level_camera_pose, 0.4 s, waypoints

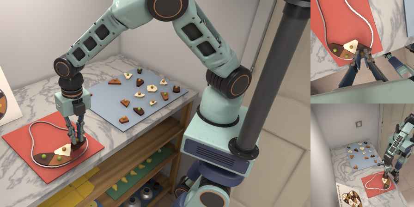R -215 641 690, 0 100 0, 75 0 66, 12. Base. Camera 719, 5 56 82, 100 -10 0
R446660423500600500575500566012 B500500500

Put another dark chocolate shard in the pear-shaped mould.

R446666421500600500576500565000
